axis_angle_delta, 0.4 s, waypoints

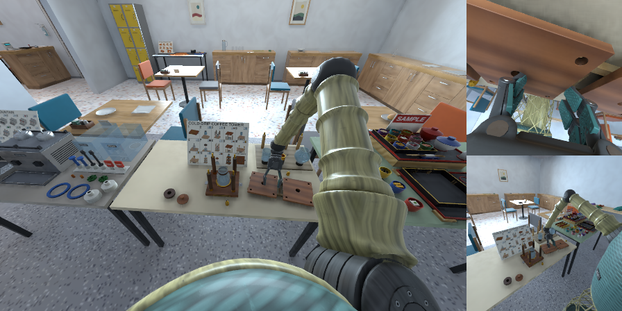R 543 -503 48, -53 46 -72, -66 -75 1, 69. Base. Head -27 41. Camera 126 -40 772, 67 -34 -66, -45 -89 0

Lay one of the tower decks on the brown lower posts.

position: 0.1 0.0 4.2; rotation: 0.31 -0.66 0.69 0.6; gripper: 5.9
base: 0.0 0.0 0.0
